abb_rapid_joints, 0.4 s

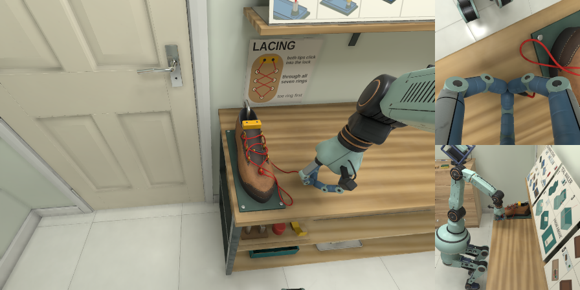R joints 21 -6 115 18 64 -66, 351 -67 873, -1 21 -98, 80 59 12, 3, tips 0 -9 132, 8 4 132, -8 5 132. Torso joints 60. Base. Head -5 46. Camera 91 204 1305, 70 -6 -72, -8 -100 0
MoveAbsJ [20.8,-6.2,115.1,17.8,64.3,-66.3], vmax, fine, tool0;
g_MoveTo 2.9;
Set_thumb [0.0,-9.4,131.9];
Set_index [8.3,4.5,131.9];
Set_middle [-8.3,4.6,131.9];
Set_torso [60.3];
Set_base [0.0,0.0,0.0];
Set_head [-4.7,45.8];

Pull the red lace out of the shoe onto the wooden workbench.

MoveAbsJ [25.3,4.7,103.2,34.4,81.3,-75.1], vmax, fine, tool0;
g_MoveTo 14.1;
Set_thumb [0.0,-14.8,132.4];
Set_index [12.7,7.4,132.4];
Set_middle [-12.6,7.4,132.3];
Set_base [0.2,0.0,0.0];
Set_head [-4.9,45.8];
